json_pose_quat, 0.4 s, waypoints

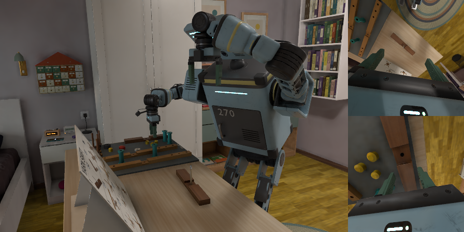R 212 -494 40, -1 0 -100, -45 -89 1, 60. L 429 52 395, 0 0 -100, 0 100 0, 110. Base. Camera 1213 634 482, -71 -67 -22, -68 73 -3
{"right": {"position": [0.212, -0.494, 0.040], "rotation": [0.004, 0.973, -0.232, -0.006], "gripper": 0.060}, "left": {"position": [0.429, 0.052, 0.395], "rotation": [0.000, 0.000, 1.000, 0.000], "gripper": 0.110}, "base": [0.000, 0.000, 0.000]}

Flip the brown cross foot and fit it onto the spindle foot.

{"right": {"position": [0.212, -0.494, 0.023], "rotation": [0.004, 0.973, -0.232, -0.005]}}
